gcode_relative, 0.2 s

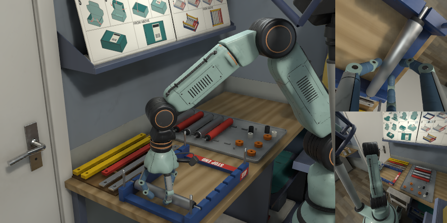R 378 267 895, 1 0 -100, 18 98 0, 44, tips 0 -32 147, 25 15 146, -25 15 146. Base. Camera -49 1118 1527, 40 -84 -37, -90 -43 -1

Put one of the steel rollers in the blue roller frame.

G91 G1 X-0.1 Y-0.2 Z4.0 A0.0 B0.0 C0.0 S47.6
M100 (thumb) 0.0 -2.0 0.0
M100 (index) 2.7 2.0 0.0
M100 (middle) -2.7 1.0 -0.1
